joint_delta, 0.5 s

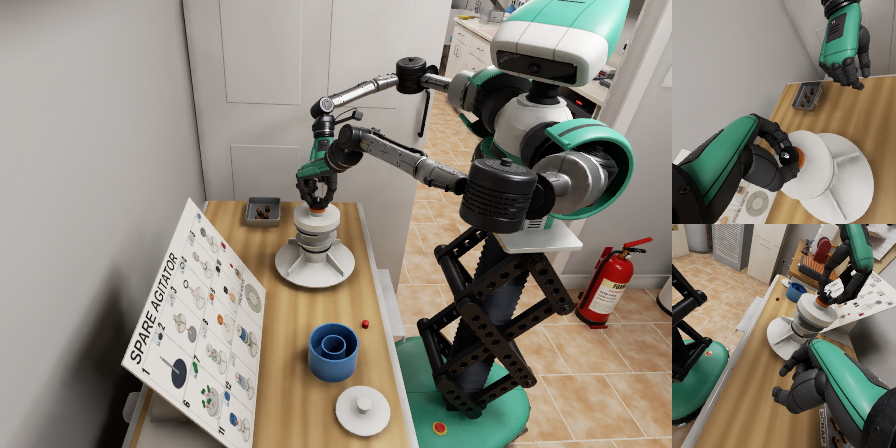R joints 93 59 -101 92 128 -64 -56, 450 -190 139, -21 4 -98, 17 99 0, 8, tips 15 30 124, 15 63 125, 6 43 74, -10 40 66, -22 39 60. L joints 105 38 -102 103 80 -50 31, 511 23 212, 1 0 -100, -76 65 -1, 22, tips 21 -28 124, 24 -66 125, 5 -63 124, -10 -43 56, -22 -42 51. Torso joints 322. Base. Camera 571 923 751, -10 -83 -56, -99 8 6

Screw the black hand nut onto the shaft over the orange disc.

R499499500498501499499501t500500500i499500500m500500500r500500500l500500500 L487500512481546511408485t491472489i498513496m501508497r500500500l501500500 B500500500
